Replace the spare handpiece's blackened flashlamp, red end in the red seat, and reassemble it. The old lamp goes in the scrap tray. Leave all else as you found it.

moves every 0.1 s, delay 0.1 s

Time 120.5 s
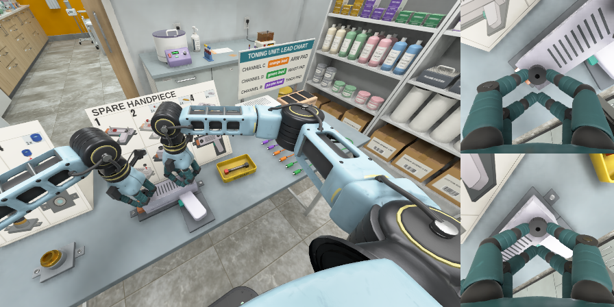C546 R464613330497600493588500453019t518484631i519518631m481506627r481494627e543560327 L435614313503600506592500462019t519517631i519483631m481494627r481506627e393560244

R495499509499574501500 L492500507502574499500
R497499510500574500500 L495499509501574500500
R499500510500573499500 L497499510500573501500
R500500509501566498500 L500499510500567502500
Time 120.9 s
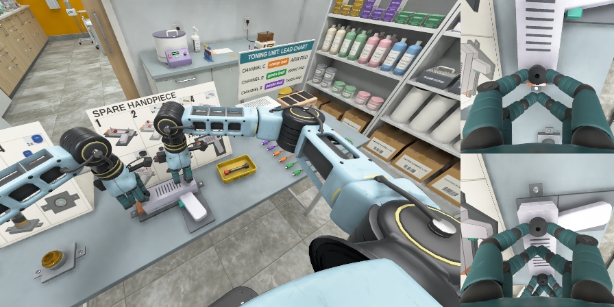C546 R462614333491600498522500402019t518484631i519519631m481506627r481494627e543561327 L432615316509600503531500405019t519517631i519482631m481494627r481506627e395560246

R502500508500557497500 L501499508500557503500
R502500505500537497500 L502499505500538502500
R501499502500520499500
R501499500
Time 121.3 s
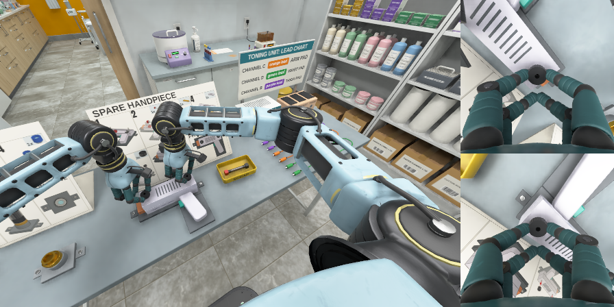C546 R462614336494600502462500407019t518484631i519519631m481506627r481494627e542561327 L432614318507600498471500404019t519517631i519482631m481494627r481506627e398559250

R501499499500501500500t501511496i499482493m500495497r500505497
Rt501507498i499488496m500501500r500499500
Rt500506499i499490497m500502501r500498501
Ri499490497
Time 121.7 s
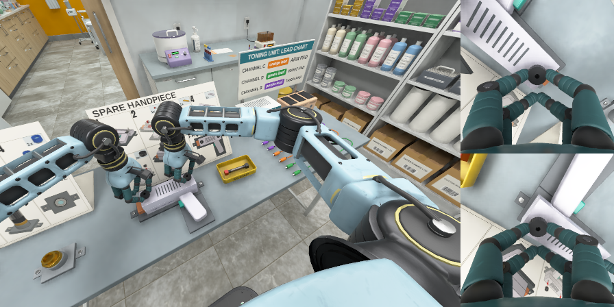C546 R462614336495600502460500409020t518483631i519519631m481508628r481492628e542561327 L433614318506600497469500405019t519517631i519482631m481494627r481506627e398559250

Rt500506498i499490496
Ri499489496
R502500499
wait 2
Rt500504499i499492498 L501499499501499500500t500490497i500515494m500505498r500495498
R501499498500497500500t500501500i500497499 L500499498501496500500t500497499i500505498m500502499r500498499
R501499496500487501500t500499500i500501500m500501500r500499500 L500499497500487500500t500501500i500499500m500499500r500501500
